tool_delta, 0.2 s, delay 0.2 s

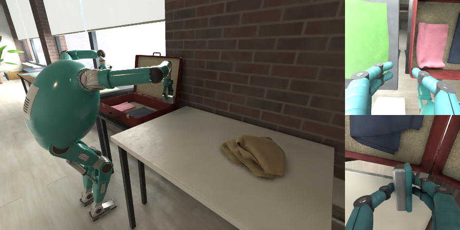R -37 361 1231, 2 100 1, 47 -2 88, 29, tips 0 -22 146, 12 24 147, -12 24 147. L -616 297 1543, 0 100 0, 73 0 -69, 39, tips 0 28 146, 12 -27 147, -12 -27 147. Base. Camera 552, 0 38 92, 100 0 0

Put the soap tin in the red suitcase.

R570511498490500509485t500508498i500494499m500494499 L500500500t500500500i500500500m500499500 B500500500
